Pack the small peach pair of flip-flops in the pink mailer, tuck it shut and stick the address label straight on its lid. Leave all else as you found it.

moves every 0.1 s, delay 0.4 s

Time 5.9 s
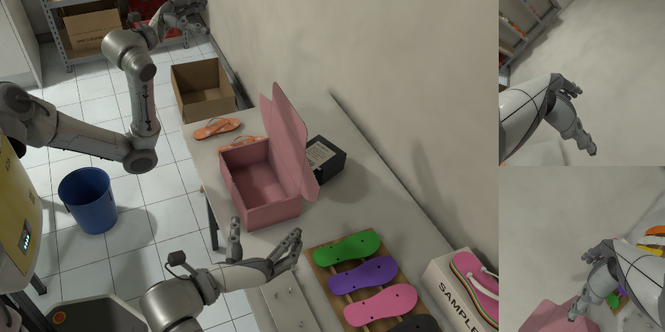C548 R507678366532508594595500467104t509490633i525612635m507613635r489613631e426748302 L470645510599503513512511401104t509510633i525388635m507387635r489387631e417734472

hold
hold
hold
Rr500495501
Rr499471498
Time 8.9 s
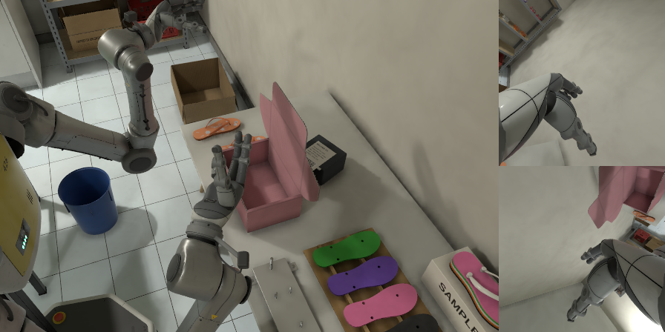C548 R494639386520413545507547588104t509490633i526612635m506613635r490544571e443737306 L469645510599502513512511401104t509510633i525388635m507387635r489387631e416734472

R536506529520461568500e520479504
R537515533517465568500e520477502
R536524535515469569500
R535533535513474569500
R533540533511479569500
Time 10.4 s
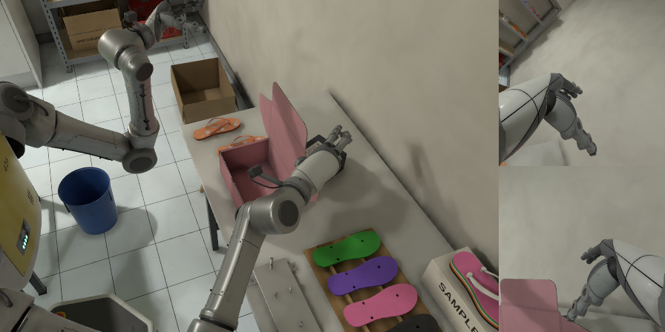C548 R541686424510549587587454516104t509490633i526612635m506613635r490544571e469703306 L469645510599502513512511401104t509510633i525388635m507387635r489387631e417734472

R502515496499505513500e503492501
R500508497499503507500
hold
hold
hold
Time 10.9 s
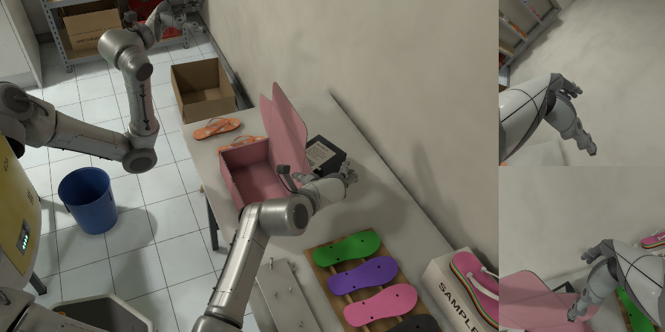C548 R544701422497550587600497504104t509490633i526612635m506613635r490544571e471697305 L469644510599502513512511401104t509510633i525388635m507387635r489387631e416733472

R499499499500500500500
hold
Lr500502500
Lr499521500
Li501500500r499555485
R499499500 Lr500563458
Lr501546444
Lr502517456
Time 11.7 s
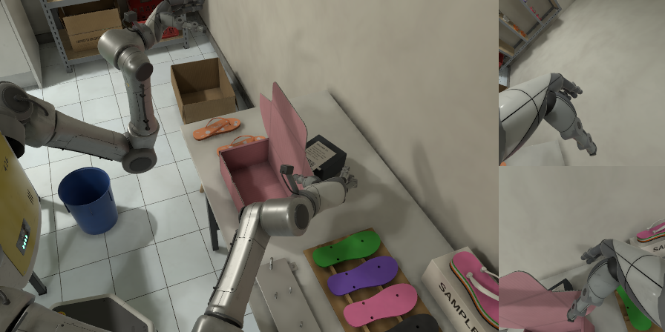C548 R544702422497550587600500503104t509490633i526612635m506613635r490544571e471697305 L469645510599502513512511401104t509510633i525388635m507387635r489388631e416733472

hold
Lr501500493
L499500499
L505511502498500504500e495504500
L519540509493498512500e484511504
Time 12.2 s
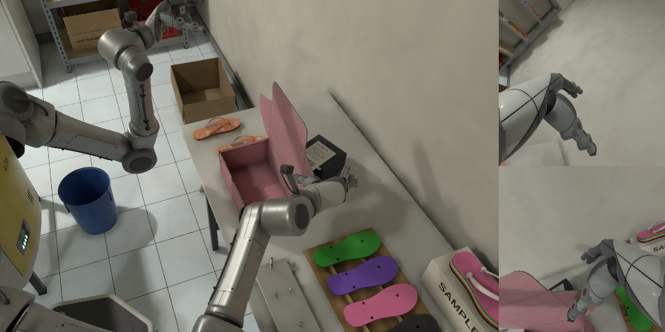C548 R544702422497550587600500503104t509490633i526612635m506613635r490544571e471697305 L469645510599502513512511401104t509510633i526388635m507387635r489457575e416733472

L531581519488496523500e469520507
L531622526483492533500e454526509
L514650530481487539500e445526510
L488659529482484541500e442523509
L467644523486483537500e447518508
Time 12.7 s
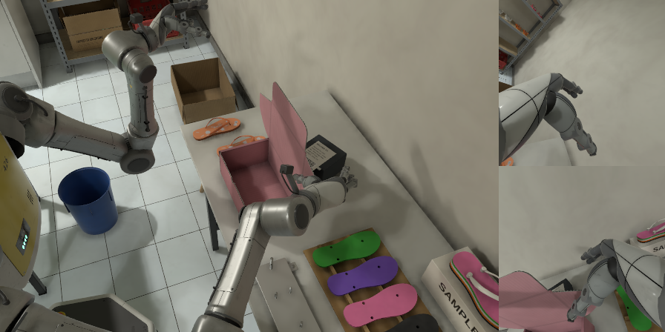C548 R544702422497550587600500503104t509490633i526612635m506613635r490544571e471697305 L475657513598515514513506401104t509510633i526388635m507387635r490457571e409738473

L461608515490485529500e460511506
L471561508495491518500e479504504
L487522502498497508500
hold
L500498499
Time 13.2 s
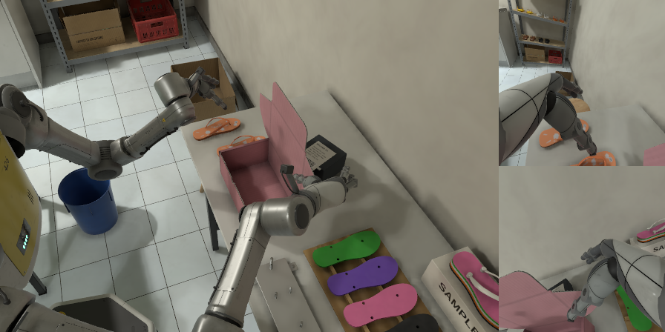C548 R544702422497550587600500503104t509490633i526612635m506613635r490544571e471697305 L471736527561576522540494408104t509510633i526388635m506387635r490457571e381750478

hold
hold
hold
L499498499
L498497498
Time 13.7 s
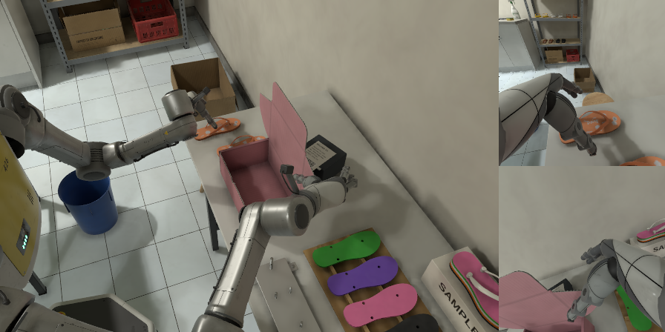C548 R544702422497550587600500503104t509490633i526612635m506613635r490544571e471697305 L466746529551583522545497411104t509510633i526388635m506387635r490457571e379750478

hold
hold
hold
L501503501t501495501i500504501m500503500
L503507502500499500500t501491501i500508501m500507500
L504509502t502489500i500510500m500510500
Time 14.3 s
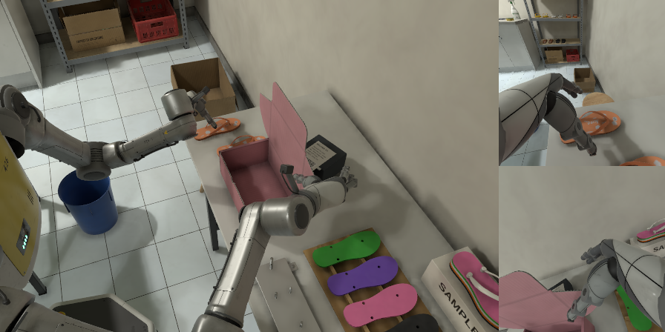C548 R544702422497550587600500503104t509490633i526612635m506613635r490544571e471697305 L466746529551583522545496411104t509510633i526388635m506387635r490457571e379750478

L504509501t502490500i500510500m500511500
L503509501500499500500t501491500i500509500m500511500
L503509501t500495500i500502500m500503500
L503509502t501485500i499507500m500507500r500499498
L503509502t500499500i500500499m500502500r499500500
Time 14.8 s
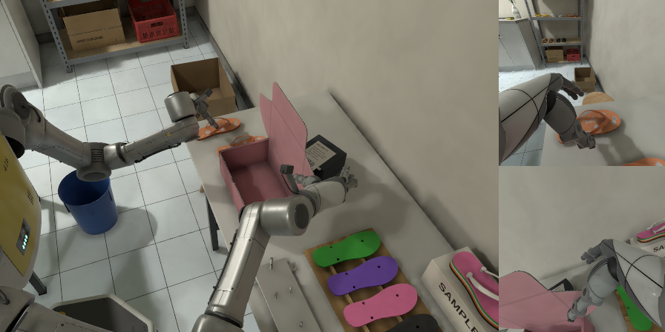C548 R544702422497550587600500503104t509490633i526612635m506613635r490544571e471697305 L467750530551583523546496411084t511498634i526399636m506397635r490457571e379751477

L503510502500499500500t500498500
L503512501t499506500i500499500r500500501
L503515501i500501500e499500500
L503515500e498500501
L501510500
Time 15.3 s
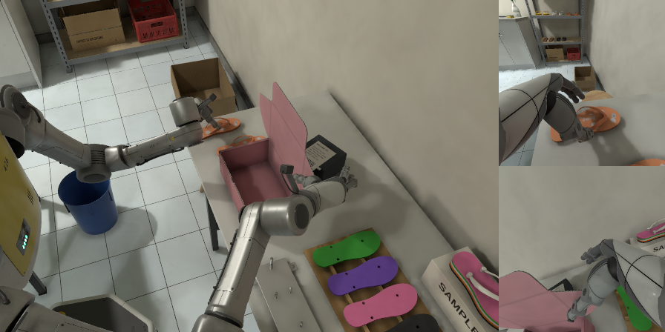C548 R544702422497550587600500503104t509490633i526612635m506613635r490544571e471697305 L470756531551583523547496412069t512490634i526404635m506405635r489457571e379751476

hold
hold
hold
Lt500498500i500504500m500503500
Lt501494500i500508500m500507500
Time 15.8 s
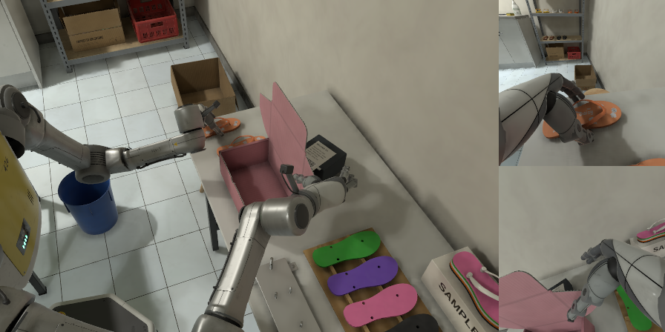C548 R544702422497550587600500503104t509490633i526612635m506613635r490544571e471697305 L471762532550583524547496412071t511493634i525405635m506405635r489456571e378751476

Lt501491500i500511500m500510500
Lt502490500i500511500m500511500
Lt502490500i500511500m500511500
Lt500502500i500500501m500511500
Lt500498500i499500500m500500499
Lt500492499i500502499m500500499r500500498
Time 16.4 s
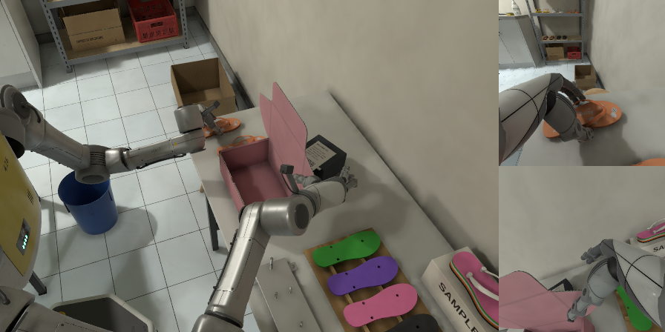C548 R544702422497550587600500503104t509490633i526612635m506613635r490544571e471697305 L471762531550583524547496412054t513485634i525416635m506415635r489456571e378751476

Lt501484498i500505499m500501498r500500497
Lt501487498m500504499r500500497
L498490499t501487498i499509499m500508498r500500497
L496476498t500490499i499510499r500500497
L495467497500503500500t500490499m500508499r500500497
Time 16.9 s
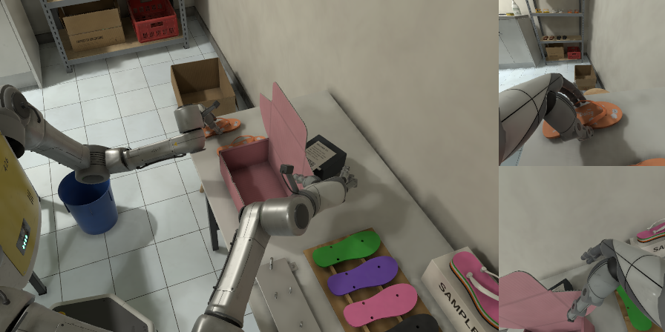C548 R544702422497550587600500503104t509490633i526612635m506613635r490544571e471697305 L471762531550583524547496412049t513483634i526418635m506417635r489456569e378751476

L496467495500507500500t500489499m500506499r500500497
L497471493500511500500t500488499r500499497e496495512
L497476492500515500500t500488498m500504499r500499497e490495514
L497478492500518500500t500489498r500499497e488496514
L497479491500518500500t500490498e489496514
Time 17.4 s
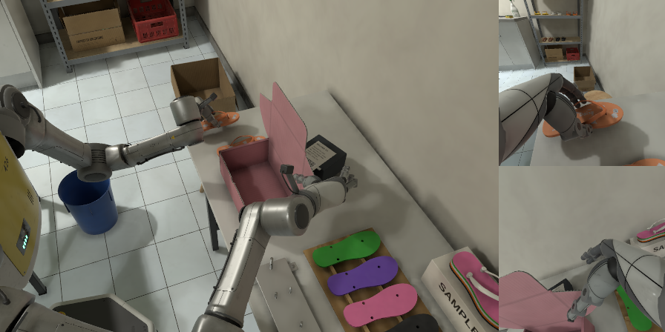C548 R544702422497550587600500503104t509490633i526612635m506613635r490544571e471697305 L470750530552583521543496410043t513481634i525421635m507421635r490456565e380750478

L498477491500518500500t500491499r499499498e490494515
L498478491499518500500t499491499r499498499
L499479489499519500500t500489499i499509499m500506499
L502481485500519499500t500488498
L507485480500518499500t500488498
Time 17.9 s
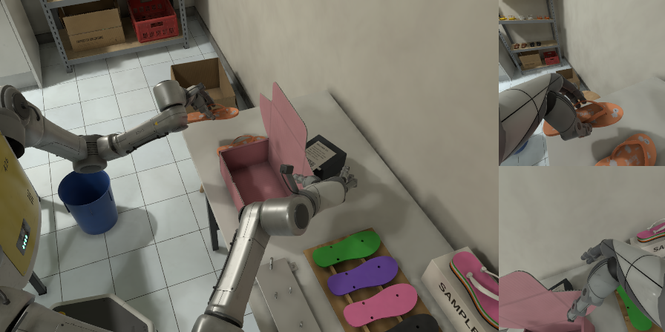C548 R544702422497550587600500503104t509490633i526612635m506613635r490544571e471697305 L469739525555583505514497401041t514479633i525421635m507422635r489455561e373748485

L512489475500518500500t500488498
L517492470500518500500t500488498e507495506
L520495466499519500500t499488498i500508498e509495505
L521496464499519500500t499488498e512496502
L522496463499518500500t499489498e514496501
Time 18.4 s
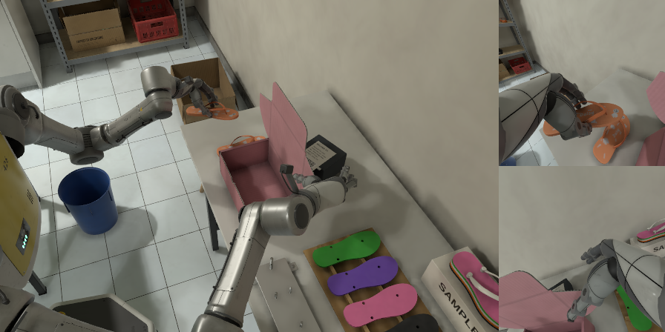C548 R544702422497550587600500503104t509490633i526612635m506613635r490544571e471697305 L472731516554583486480496402039t514478634i525422636m507423635r489453560e371745490

L522496464500518499500t499488498i499507499e516496501
L522497464500518500500t499488498m499504499e517496500
L522497464499518500500t499489498e519495500
L522498464499518500500t499489498
L522499465499518499500t499489498
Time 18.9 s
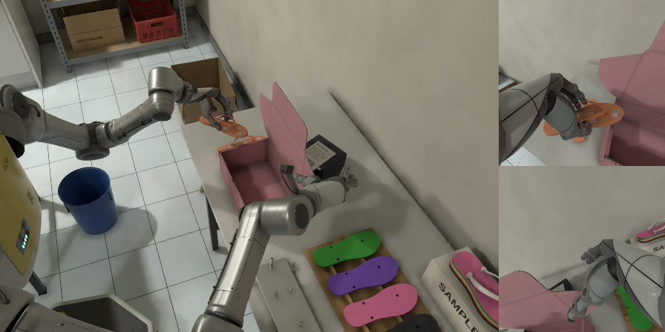C548 R544702422497550587600500503104t509490633i526612635m506613635r490544571e471697305 L483729496545583468448496415038t514478634i526423635m507424635r489453560e377743492

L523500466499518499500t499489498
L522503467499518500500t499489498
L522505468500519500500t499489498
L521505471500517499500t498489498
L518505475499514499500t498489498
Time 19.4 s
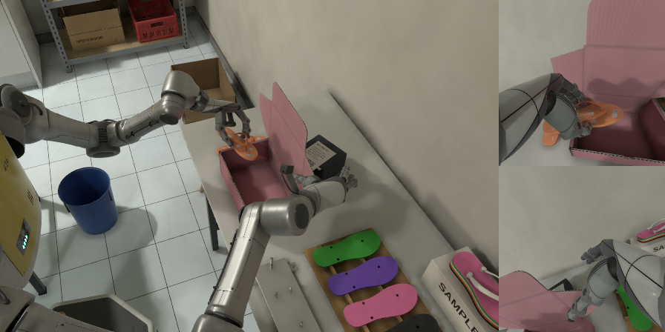C548 R544702422497550587600500503104t509490633i526612635m506613635r490544571e471697305 L494729477532583455423495437038t514477634i526423636m507424635r489453560e387740491

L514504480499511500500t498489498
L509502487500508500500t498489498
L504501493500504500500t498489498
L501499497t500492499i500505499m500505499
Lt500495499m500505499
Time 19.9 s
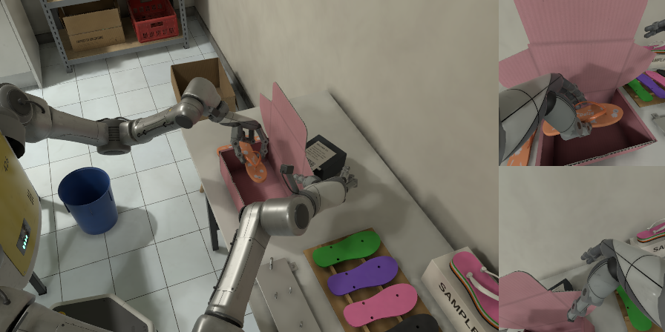C548 R544702422497550587600500503104t509490633i526612635m506613635r490544571e471697305 L504732463517583447408494461038t514477634i526423636m507424635r489453560e396736490

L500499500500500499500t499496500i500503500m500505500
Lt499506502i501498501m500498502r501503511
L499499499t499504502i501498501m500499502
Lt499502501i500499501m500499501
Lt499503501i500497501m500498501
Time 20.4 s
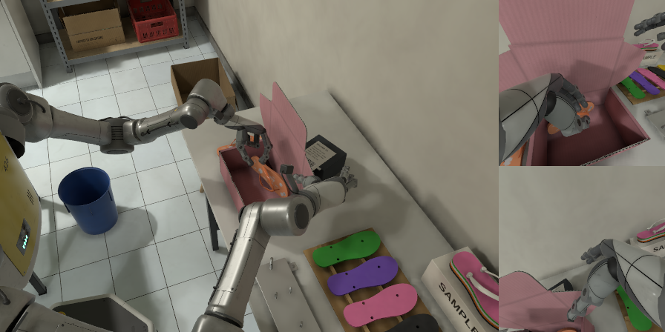C548 R544702422497550587600500503104t509490633i526612635m506613635r490544571e471697305 L505732461515583446406495465015t516464632i525433634m506432633r489453560e398736490

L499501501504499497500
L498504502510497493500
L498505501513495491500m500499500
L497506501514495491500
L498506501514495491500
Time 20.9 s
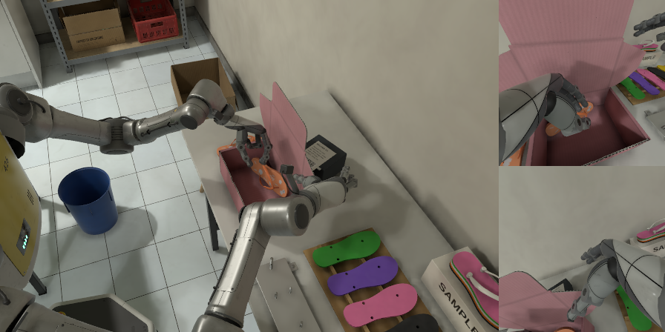C548 R544702422497550587600500503104t509490633i526612635m506613635r490544571e471697305 L505733461517584448407497464025t515470634i526429636m506429636r489456571e397736490

L498506501514495490500
L498506501513495490500
L498507502513495490500
L498507502514495490500
L498508501514496491500
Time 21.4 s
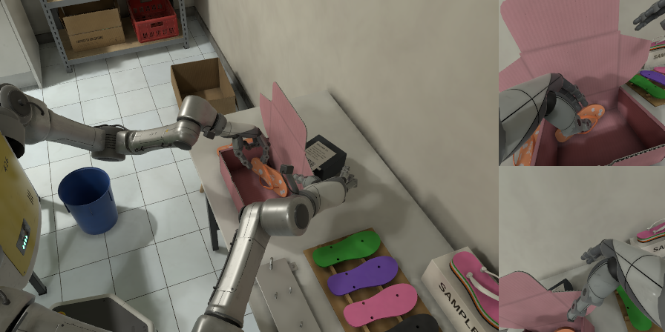C548 R544702422497550587600500503104t509490633i526612635m506613635r490544571e471697305 L505736464536589472412523459027t515471634i526428636m506428636r489456571e390742486

L498508501514496491500
L499508502514495490500
L499509502513495491500
L500510502511496492500
L503510502508497494500
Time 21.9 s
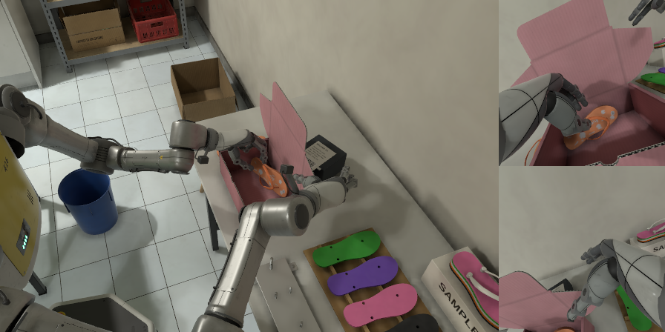C548 R544702422497550587600500503104t509490633i526612635m506613635r490544571e471697305 L505740466553585498421548461027t515471634i526428636m506428636r489456571e383749479

L506512502504499497500
L508512503502499498500
L508512503
L508512503e506499499
L509512503
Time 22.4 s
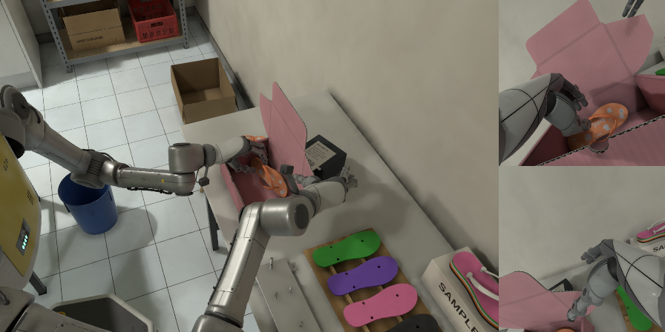C548 R544702422497550587600500503104t509490633i526612635m506613635r490544571e471697305 L507745468562577515430563466027t515471634i526428636m506428636r489456571e378753471

L506509502
hold
hold
hold
Lt500499500i500502500m500501500
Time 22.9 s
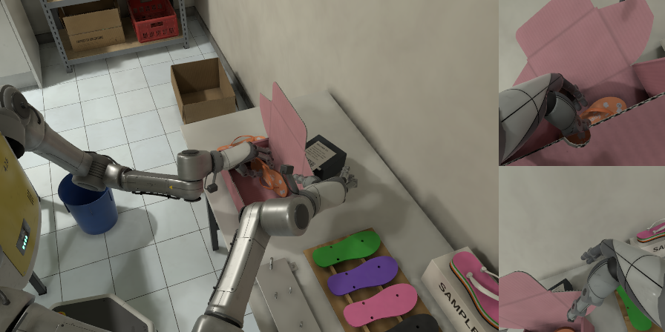C548 R544702422497550587600500503104t509490633i526612635m506613635r490544571e471697305 L512751469563576517431564466027t515471634i526428636m506428636r489456571e380753469

Lt501495500i500505500m500505500
Li500506500m500506500
Lt501495500i500506500m500506500
Lt501496500i500506500m500506500
Lt501496500i500506500m500506500
Lt501496500i500506500m500506500
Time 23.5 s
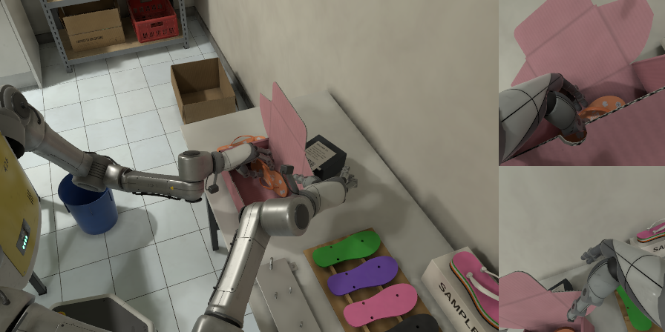C548 R544702422497550587600500503104t509490633i526612635m506613635r490544571e471697305 L512752469563576516431564466019t516467634i526432636m506432636r489456571e380753469

Lt501496500i500507499m500506499
Lt501496500i500506499m500507499
Lt501496500
Lt500498499i499501499m500501499
Lt501493498i498503499m500503498r500500499
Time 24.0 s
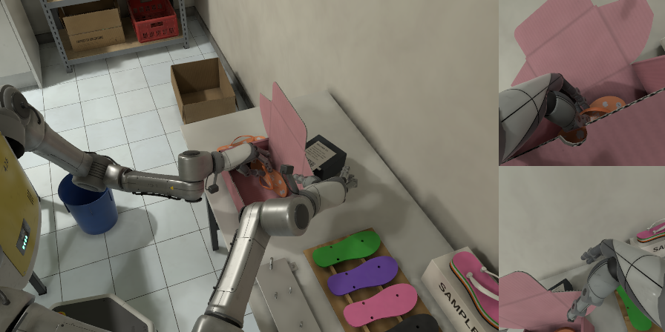C548 R544702422497550587600500503104t509490633i526612635m506613635r490544571e471697305 L512751469563576516431564466005t517461634i526441636m506439636r489456571e380753469

Lt501489496i498505498m500505497r500500497
L498497498499501503500t501489496
L495493496497503506500t501489496i499506498m499506497r500500497
L494492495495505509500t500492498i499506498r500500497
L494494495493507513500t499495499r500500497
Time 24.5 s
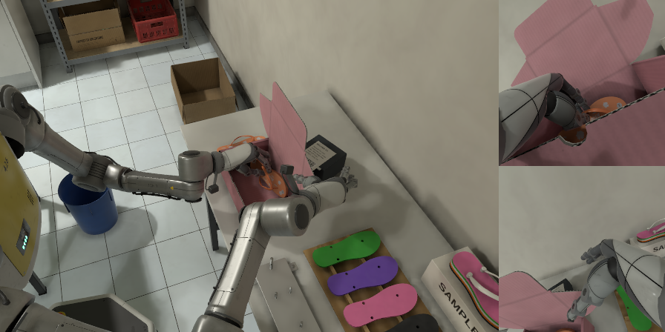C548 R544702422497550587600500503104t509490633i526612635m506613635r490544571e471697305 L512752469563576517431564466001t517459634i525443635m507441636r489456570e380753469

L495496494493509515500t499495499m500503499r500500497
L495498494493509515500t499495498r500499497
L494499494492509515500t499495498r500499497
L494500493492509516500t499494498m500504498r500499497
L494502493492508516500t498494498
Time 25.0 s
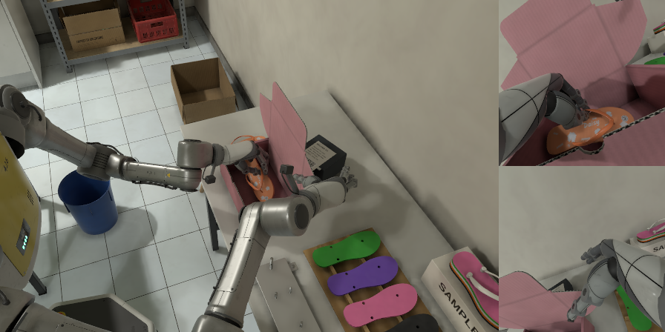C548 R544702422497550587600500503104t509490633i526612635m506613635r490544571e471697305 L509750466548587503417547468000t518455633i525445635m506445634r490456565e384748480

L495504493492508515500t498494498r499499498
L498505494492506513500t498494498e516483513
L501507498493503511500t498494498r500499499e516487507
L505509501493499509500t498495498e515493500
L508510503494496506500t498495498
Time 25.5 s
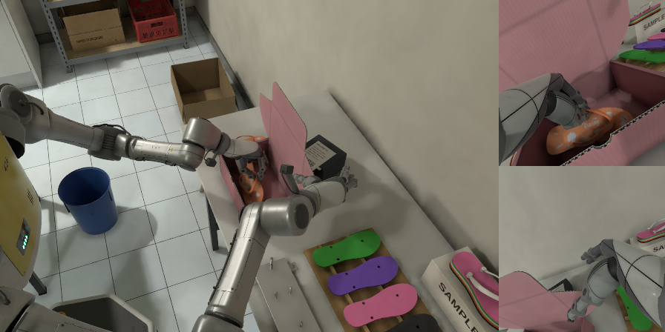C548 R544702422497550587600500503104t509490633i526612635m506613635r490544571e471697305 L505752462522596485404518478000t518455633i525445635m507445634r489455561e391739490

L508509503496494503500t498495498
L506508502497494502500t497495498
L504505502499496501500t497494498
L502503501500497500500t497494498
Lt497495498i499503499
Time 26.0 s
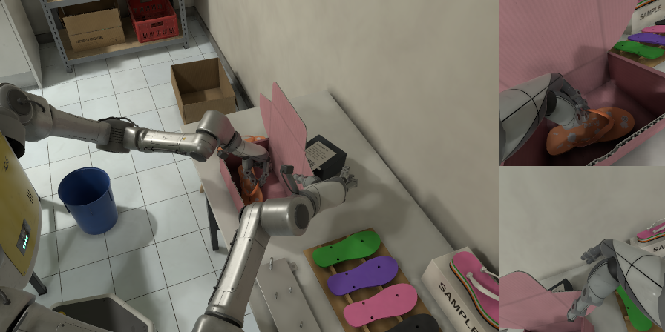C548 R544702422497550587600500503104t509490633i526612635m506613635r490544571e471697305 L508758462508596474403501475000t518455633i525446635m507446634r489454560e397736490

Lt497495498
Lt497495498
Lt496495499
Lt497495499
Lt499498499i500502499m500501499
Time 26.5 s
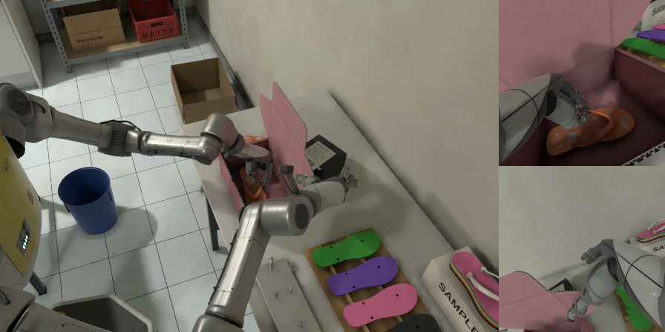C548 R544702422497550587600500503104t509490633i526612635m506613635r490544571e471697305 L509760463508596473405500470000t518455633i525445635m507446634r489454560e398737488

Lt500500499i500500499m500499500
Lt500501500i500499500
Lt500501500m500499500
Lt500502500i500499500m500499500
Lt500503500i500498500m500498500
Lt499507500i500493500m500493500r500501502
Lt498511501i500488501m500488501r500502505
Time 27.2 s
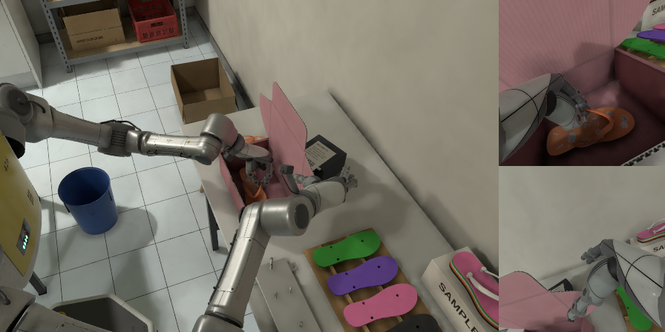C548 R544702422497550587600500503104t509490633i526612635m506613635r490544571e471697305 L509760463508596473405500470000t518456633i525444635m507444634r489454560e398737488

Lt498510501i500489500m500489501r500501506
Lm500493501r500501506
Lt500502501i500497500r500501506
Lm500499500
Lm500499500
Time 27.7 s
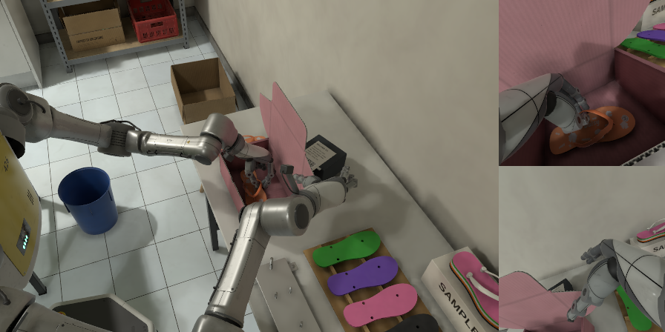C548 R544702422497550587600500503104t509490633i526612635m506613635r490544571e471697305 L509760463508596473405500470013t516465633i525435635m507435635r489455564e398737488

Lr500500501
Lr500500501
hold
Lt500501500i500499500
L498488499497500499500t499504500i500496500m500496500
L495473499493499499500t499507500i500493500m500493500
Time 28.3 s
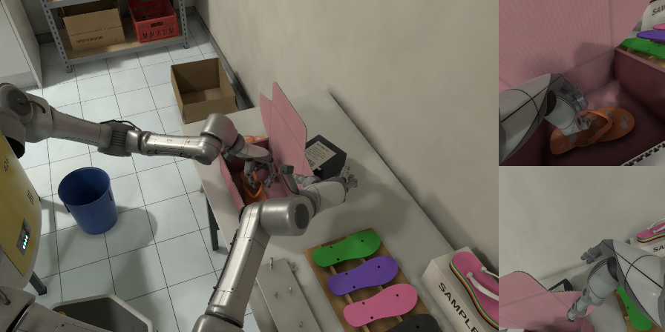C548 R544702422497550587600500503104t509490633i526612635m506613635r490544571e471697305 L509760463508596473405500470022t515469634i525430635m507430635r489457571e398737488

L493463499488498498500t498510500i500490500m500490500
L492459498485497497500t498511500i500489500m500489500
L490461500485495497500t498511499i500489500m500489500
L488466504487493498500t498511499i500489500m500489500
L485474510490489499500t498510500i500490500m500490500
L483481515494485499500t499507500
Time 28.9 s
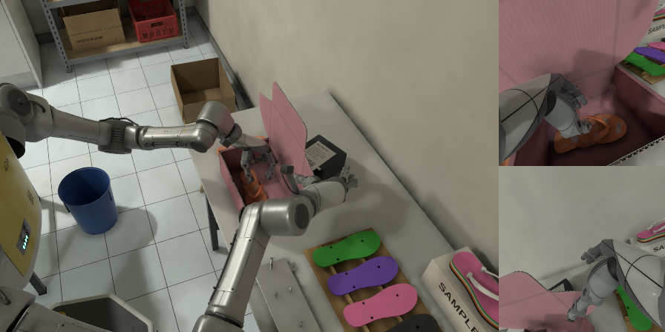C548 R544702422497550587600500503104t509490633i526612635m506613635r490544571e471697305 L507746462512590459406498467042t514479634i525420635m507420635r489457571e397736491

L481486518497483500500
L480489520498482501500
L480490520499482501500
L479491520499482501500
L481492520500481501500
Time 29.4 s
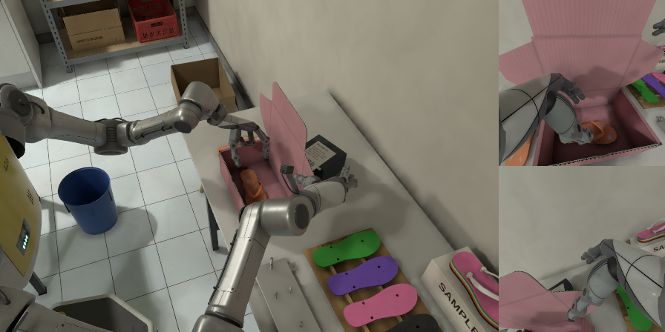C548 R544702422497550587600500504104t509490633i526612635m506613635r490544571e471697305 L500733468526582449415494448069t512492634i525407635m507407635r489457571e391739491

L482493520500481501500
L485495519499481501500
L487498519499482501500
L490502518500482501500e501502495
L492504517500481501500e502502495
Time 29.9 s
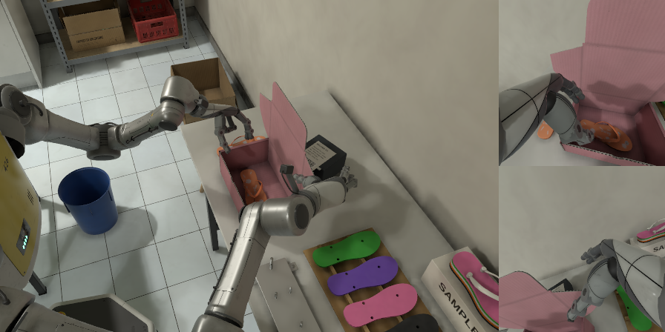C548 R544702422497550587600500503104t509490633i526612635m506613635r490544571e471697305 L491728479541581459438492422069t512492634i525406635m507406635r489457571e386742489

L494505517500481501500
L495506517500481501500
L496507516500481501500
L496508516499481501500
L496507516499481501500
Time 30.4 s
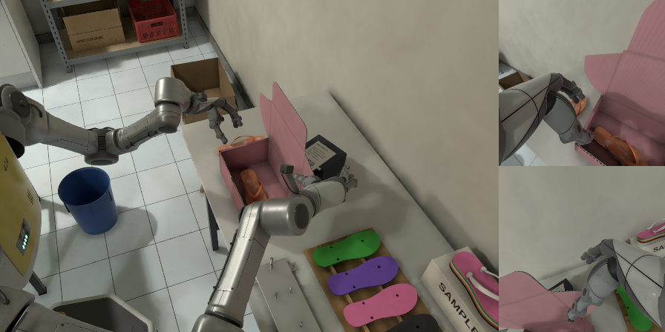C548 R544702422497550587600500503104t509490633i526612635m506613635r490544571e471697305 L486729490552581473468489406069t512492634i525406635m507406635r489457571e385744486

L496508516500481501500
L498513515500481501500e509501492
L500518513500481501500e508501491
L502522511500483501500e508502489
L503523510500485501500e508502489
